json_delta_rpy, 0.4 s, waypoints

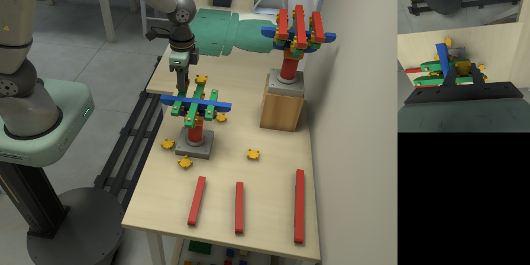R 461 164 961, 0 0 -100, -1 100 0, 34. Base. Camera 658 -592 1524, -14 70 -70, 98 20 1

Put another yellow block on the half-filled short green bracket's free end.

{"arm": {"position": {"x": 0.0, "y": 0.0, "z": 13.0}, "grip": 0.40}, "base": {"forward": 0.0, "left": 0.1, "turn_left": 0.0}}
